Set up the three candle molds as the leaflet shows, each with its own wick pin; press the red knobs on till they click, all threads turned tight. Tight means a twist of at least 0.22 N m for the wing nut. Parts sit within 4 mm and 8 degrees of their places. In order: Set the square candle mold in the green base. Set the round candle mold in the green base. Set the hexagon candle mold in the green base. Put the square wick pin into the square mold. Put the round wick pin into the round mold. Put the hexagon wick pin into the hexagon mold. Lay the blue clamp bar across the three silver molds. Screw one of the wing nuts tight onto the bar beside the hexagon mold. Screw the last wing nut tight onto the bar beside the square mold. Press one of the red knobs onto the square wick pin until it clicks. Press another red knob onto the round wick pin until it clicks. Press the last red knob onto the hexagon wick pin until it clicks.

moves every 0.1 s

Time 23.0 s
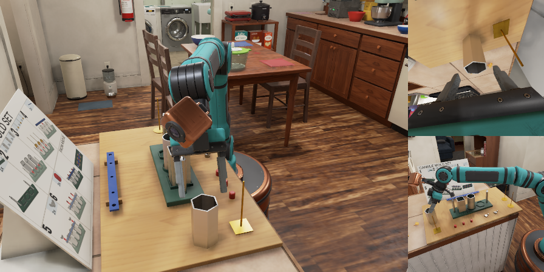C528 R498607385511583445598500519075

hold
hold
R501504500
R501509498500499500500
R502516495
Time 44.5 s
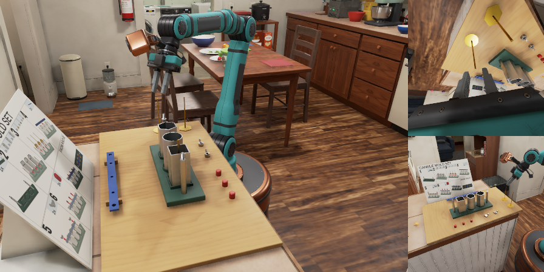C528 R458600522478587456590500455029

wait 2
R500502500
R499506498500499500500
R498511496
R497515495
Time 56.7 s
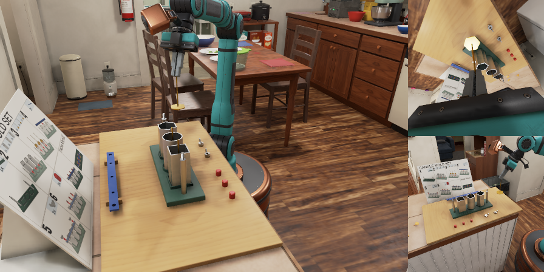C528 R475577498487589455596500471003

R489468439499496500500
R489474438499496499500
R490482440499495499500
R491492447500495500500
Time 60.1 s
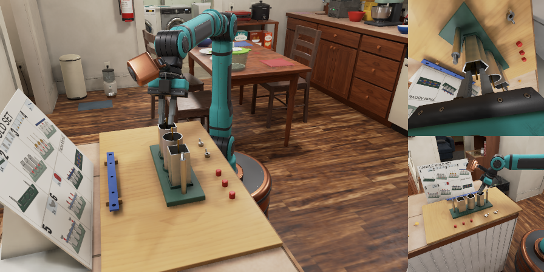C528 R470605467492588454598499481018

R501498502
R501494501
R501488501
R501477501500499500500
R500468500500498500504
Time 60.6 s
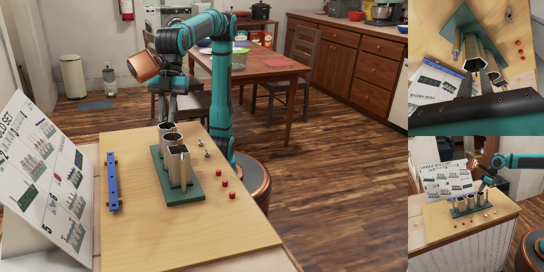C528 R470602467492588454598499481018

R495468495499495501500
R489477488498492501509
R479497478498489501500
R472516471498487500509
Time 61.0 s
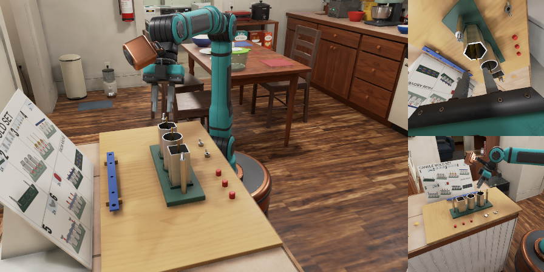C528 R467594463495588452599500489031

R466530466497487500500
R464536464497487500504
R463537463497487500500
R463538463497487500500
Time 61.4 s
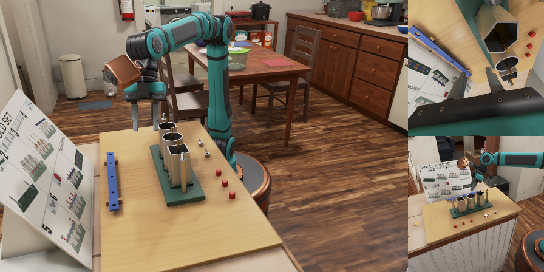C528 R456605452502587450600499504044

R464538463497487500500
R464538463497487500500
R465537464497488500500
R467535466497488500500
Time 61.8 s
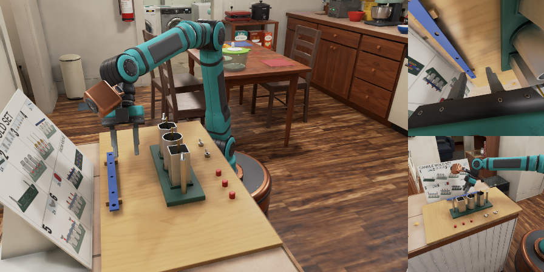C528 R444618439510585448598500519044

R473528473498491500500
R481519481498493500500
R490510490
R496503496
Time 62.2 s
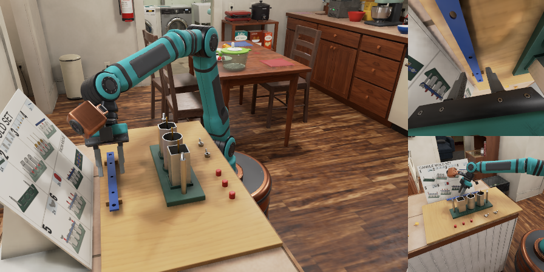C528 R436626431515584448596500528044

hold
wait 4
R502498501
hold
hold
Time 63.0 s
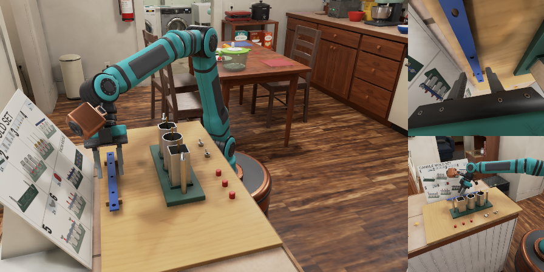C528 R436626431515584448596500528044

R502502500
R502506498
R503511496500499500500
R503513495
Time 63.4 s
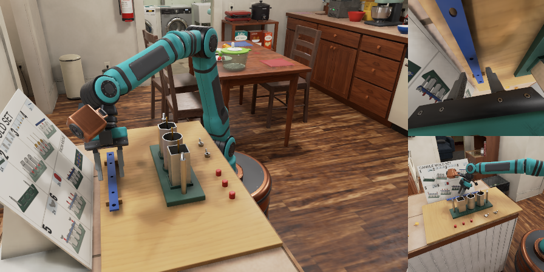C528 R437628430515584448596500528044

R503513496
R502510497
hold
R501502500
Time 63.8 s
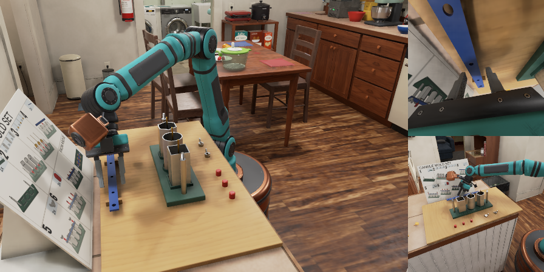C528 R437632428516584448596500529044

hold
R501499501500500501460
R501499501500500501460
R501498501500500500460
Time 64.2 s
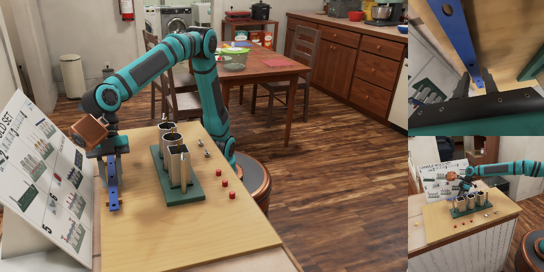C528 R437633428515584448596500529022

hold
hold
hold
R502495501
R503491502
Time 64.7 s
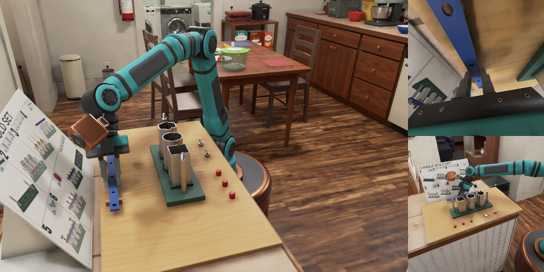C528 R437633428516584448596500529022

R511481504
R520472507
R532462511
R541457513
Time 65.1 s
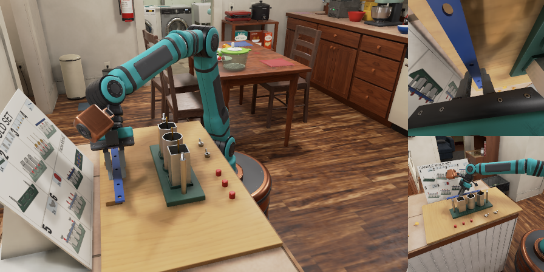C528 R442626430516584448596500528022

R547455515
R550454515
R551454515
R550454515
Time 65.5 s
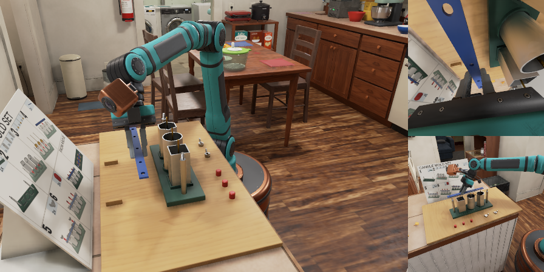C528 R457612435515584448596500528022

R550454516
R549456515
R544466514
R537478511
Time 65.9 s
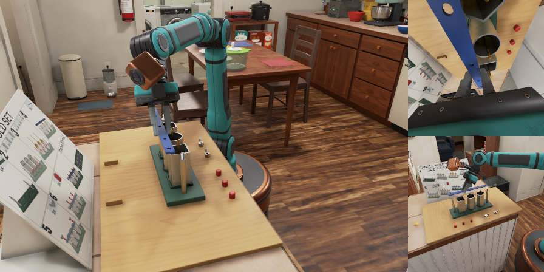C528 R473598439515584448596500528022

R524492508
R514502505501500500500
hold
hold
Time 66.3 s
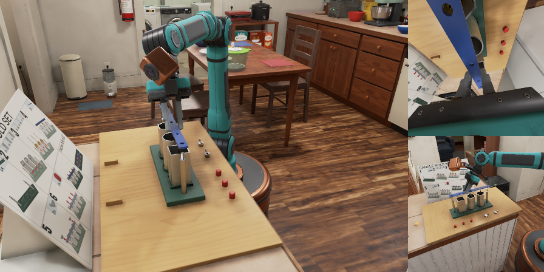C528 R479598441515584448596500528022

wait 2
R501499501
R500500501
R500502500
R500503500
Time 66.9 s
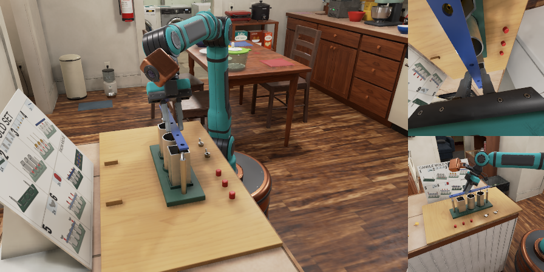C528 R479598441515584448596500528022

R500504501
R501505501
R501506502
R501506501
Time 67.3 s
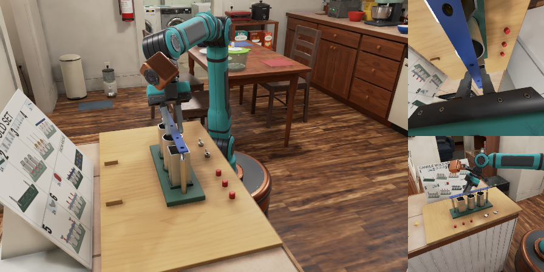C528 R479600441515584448596500528022

R501506501
R501505501
R501505501
R500505502
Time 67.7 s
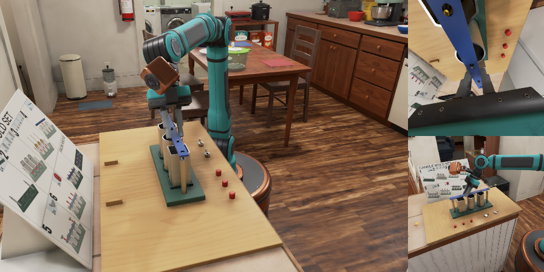C528 R479603441515584448596500528022

R500506502
R500506502
R501506501
R501505501
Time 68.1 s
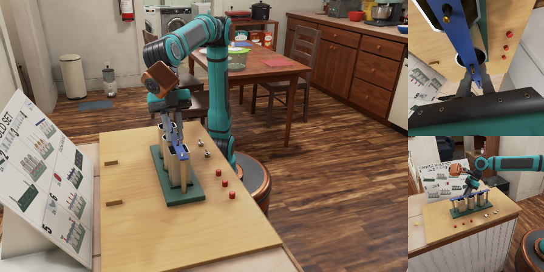C528 R479605441515584448596500528022

R501504501
hold
hold
hold
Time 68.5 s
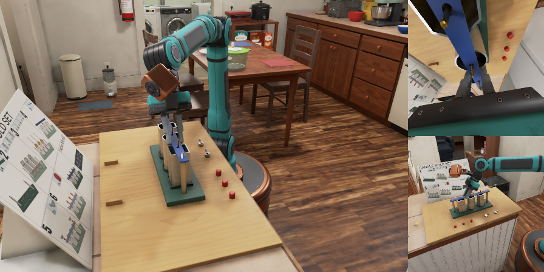C528 R479607441515584448596500528022

R501499501
hold
hold
R501500501500500500510
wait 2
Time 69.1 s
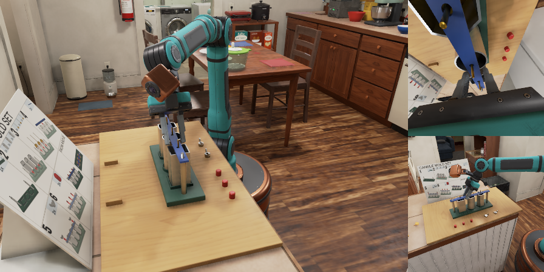C528 R479607441515584448596500528032

hold
R500496501
R500490502
R500478502502500501500
R501462503505500502500
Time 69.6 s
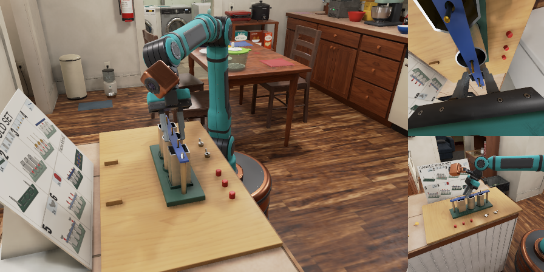C528 R479603441515585449596500528032

R503454507509500503503
R505456516511499503500
R510472530513499504500
R515493545513500504500
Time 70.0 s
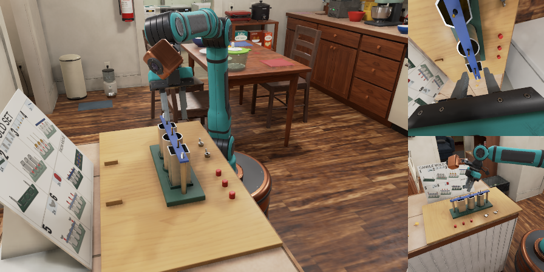C528 R480591447512591460596500529035

R520513556514500504504
R522525562514500504500
R522534562514500504500
R521540559514500504500
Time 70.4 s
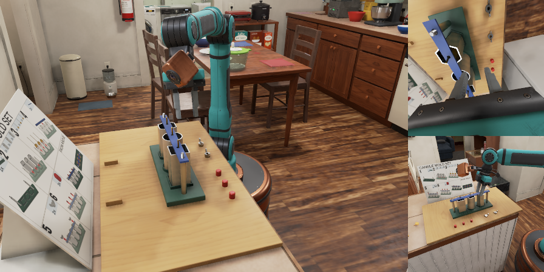C528 R487600466507596474596500529039

R519546556514499504500
R518549554514499504500
R517551552514499504500
R515550548513500504500
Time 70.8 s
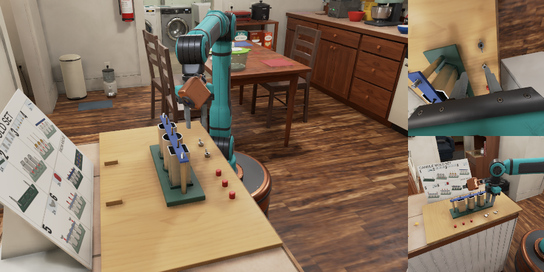C528 R493616483503599489595500530039

R513545539512500503500
R509536527509500503500
R505524516506500502500
hold
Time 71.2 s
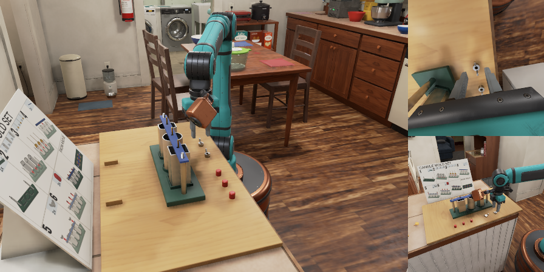C528 R495628491500600499596501530039

hold
hold
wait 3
R499499500
hold
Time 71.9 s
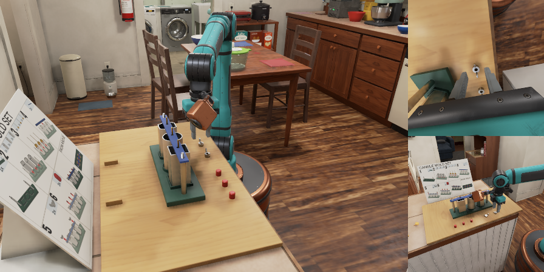C528 R495628492499600499596501530039

hold
R500499501
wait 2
R501503501501501500500
R501508501501502499500
R501514501
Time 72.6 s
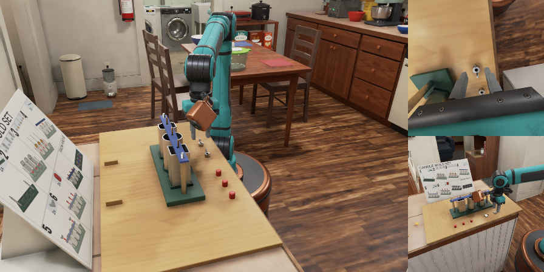C528 R495629492500600500596500529039

R501517501500502499500
R501516501
R501513501
hold
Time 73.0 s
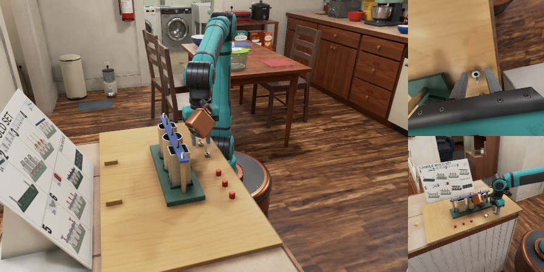C528 R495635492501600500596499527039

R500503501
hold
R500500501500500500461
hold
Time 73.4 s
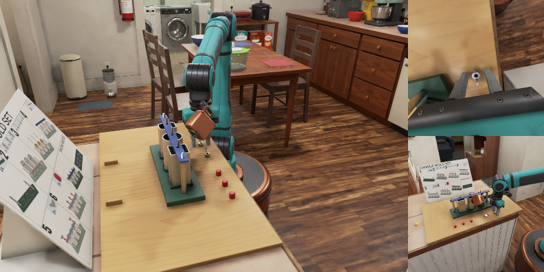C528 R495636492501600500596499527031

hold
hold
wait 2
R501495501
R501490501500501500500
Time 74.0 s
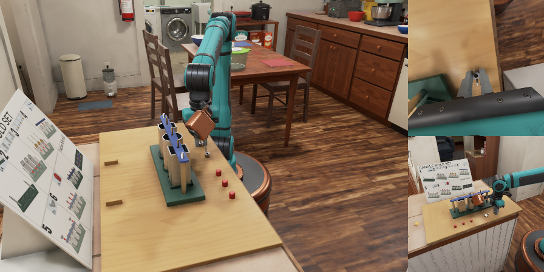C528 R495635492501600500596499527017

R500477501500503500500
R499463500500506500500
R493450498500509500500
R486444496500511500500
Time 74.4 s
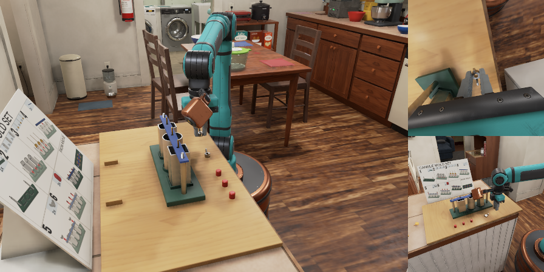C528 R494624491501600500598499520017

R475442492500512500500
R467444489501513500500
R459450487501514500500
R453457485501514500500
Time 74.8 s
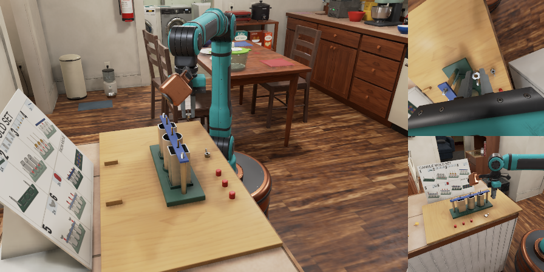C528 R484606487501600501600498505017

R450469484500513501500
R451479485500512501500
R462490488500509501500
R475496493
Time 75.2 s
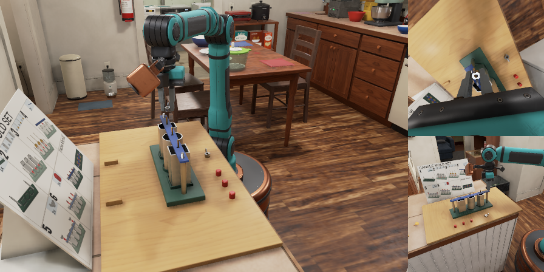C528 R469600482501600501600499493017

R488499497
hold
hold
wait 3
R501501501
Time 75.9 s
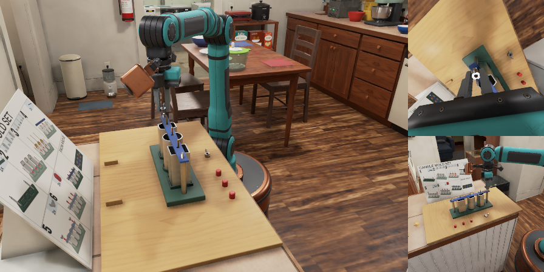C528 R467600482501600501600499492017

R501503501
R500505501
R500505501
R500506501
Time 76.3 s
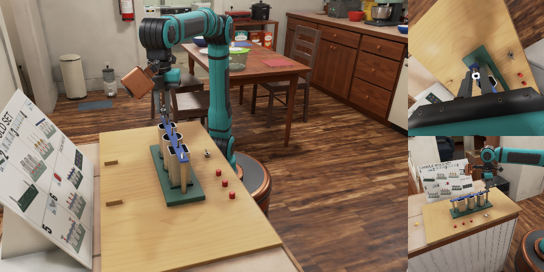C528 R467602482501600501600499492017

R501506501
R501506501
R501505501
hold
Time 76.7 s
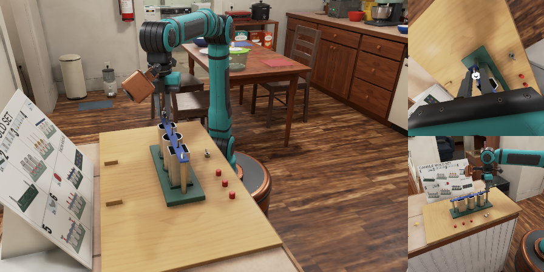C528 R467604482501600501600499492017

hold
R500501501500523500500
R500500501500545500500
R500500501501563500500
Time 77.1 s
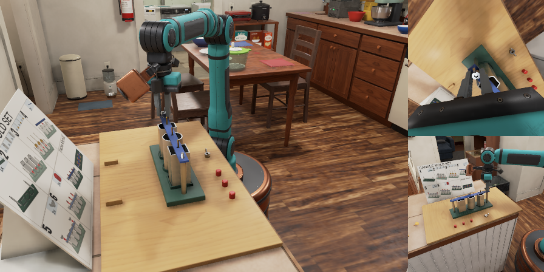C528 R467604482501600501596499473017

R500500501501568501500
R500500501501570501500
R500500501501571501500
R500500501501571501500
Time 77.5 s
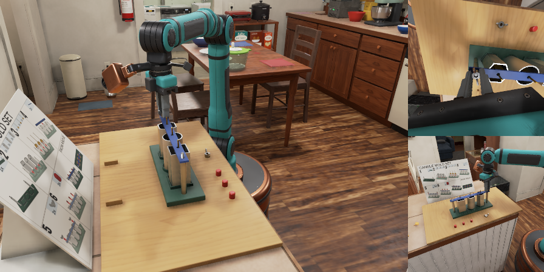C528 R467604481502600500550499413017

R500500501502571501500
R500500501502570501500
R500500501502571500500
R500500501501571500500
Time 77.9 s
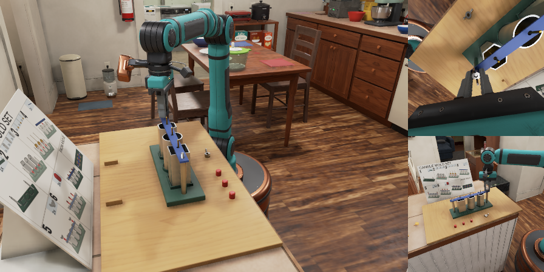C528 R467604481501600500473500404017

R500500501501571500500
R500500502502570500500
R500500502502570500500
R500500502502571500500
